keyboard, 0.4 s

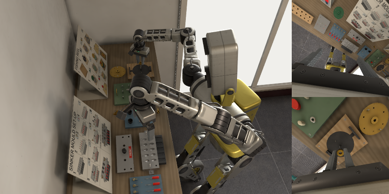R -74 1260 1387, 0 100 0, -91 0 41, 21. L -38 863 610, 0 100 0, -45 0 89, 110. Base. Camera 2166, -2 76 65, 100 3 0

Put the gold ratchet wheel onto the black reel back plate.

R> f10 x21
